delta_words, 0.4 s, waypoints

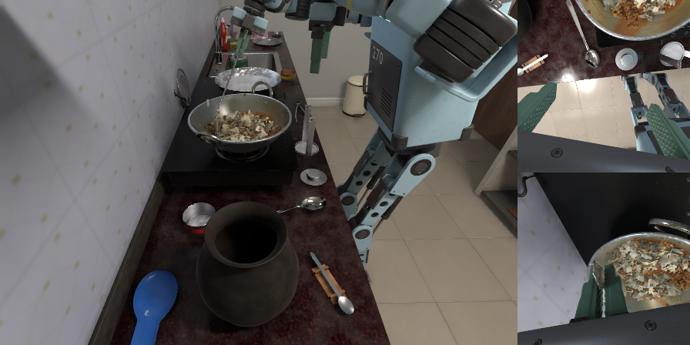R -67 274 980, -37 91 -21, 93 35 -12, 5. L 143 211 692, 0 100 -1, 33 1 94, 108. Base. Camera 1453, -1 62 78, 100 1 0

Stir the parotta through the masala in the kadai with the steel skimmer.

R right 71 down 9 away 14 tipright 1 close 5 L right 0 B500500500
